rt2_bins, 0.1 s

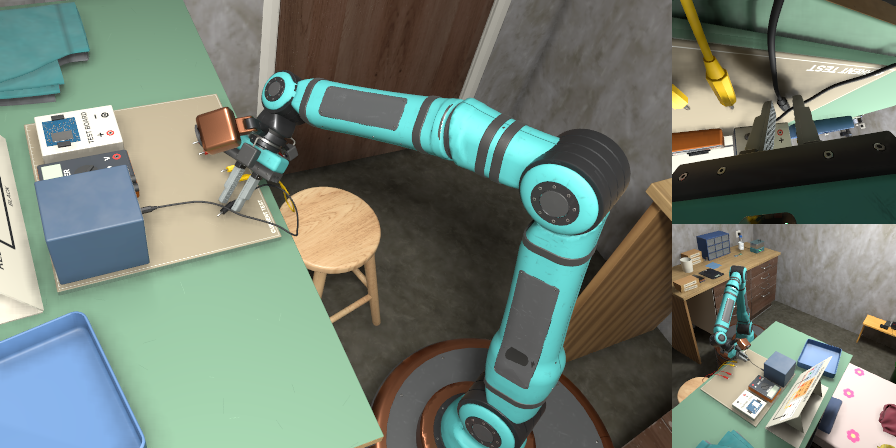R 671 -175 29, 31 65 -70, -90 43 0, 22. Camera 464 618 986, 0 -64 -77, -98 -17 14

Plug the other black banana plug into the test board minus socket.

0 128 128 128 128 128 128 205
